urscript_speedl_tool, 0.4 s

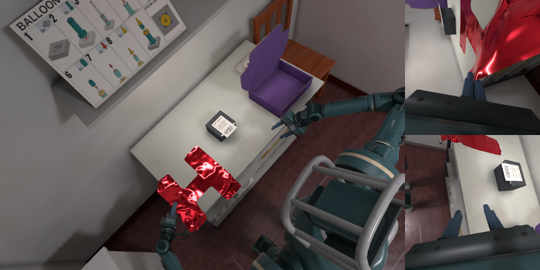R 143 1136 537, -65 76 0, -61 -52 59, 50. L -375 1193 220, 7 37 93, -33 88 -33, 2. Base. Camera 1247, -18 88 43, 98 20 0

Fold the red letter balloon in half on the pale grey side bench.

speedl(in_tool([0.000, 0.000, 0.000, 0.00, 0.00, 0.00]), a=5) # right
rq_move(140) # right
speedl(in_tool([0.011, 0.103, 0.014, 0.36, 0.00, -0.28]), a=5) # left
rq_move(223) # left
set_base([0.000, 0.000, 0.000])
